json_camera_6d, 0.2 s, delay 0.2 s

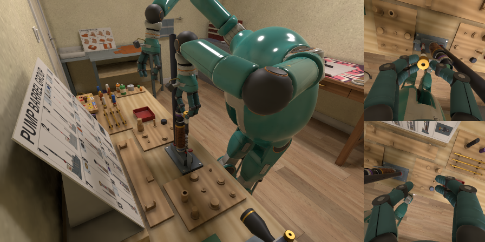R -145 -200 839, -16 92 36, -75 -35 56, 45, tips 0 -32 145, 12 30 147, -12 30 147. L 16 -34 706, 0 84 55, -61 -43 67, 21, tips 0 19 145, 12 -19 147, -12 -18 146. Base. Camera 617, -1 -84 -54
{"right": {"position": [-0.145, -0.200, 0.839], "rotation": [-0.643, 0.175, -0.746, -0.749, -0.350, 0.563], "gripper": 0.045, "thumb": [0.000, -0.032, 0.145], "index": [0.012, 0.030, 0.147], "middle": [-0.012, 0.030, 0.147]}, "left": {"position": [0.016, -0.034, 0.706], "rotation": [-0.794, 0.335, -0.506, -0.607, -0.434, 0.666], "gripper": 0.021, "thumb": [0.000, 0.019, 0.145], "index": [0.012, -0.019, 0.147], "middle": [-0.012, -0.018, 0.146]}, "base": [0.000, 0.000, 0.000]}

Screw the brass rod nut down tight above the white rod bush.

{"right": {"position": [-0.145, -0.200, 0.839], "rotation": [-0.643, 0.175, -0.746, -0.749, -0.350, 0.563], "gripper": 0.045, "thumb": [0.000, -0.032, 0.145], "index": [0.012, 0.031, 0.147], "middle": [-0.012, 0.031, 0.147]}, "left": {"position": [0.013, -0.033, 0.705], "rotation": [-0.027, 0.546, -0.837, -1.000, -0.016, 0.022], "gripper": 0.019, "thumb": [0.000, 0.018, 0.145], "index": [0.012, -0.019, 0.147], "middle": [-0.012, -0.015, 0.145]}, "base": [0.000, 0.000, 0.000]}
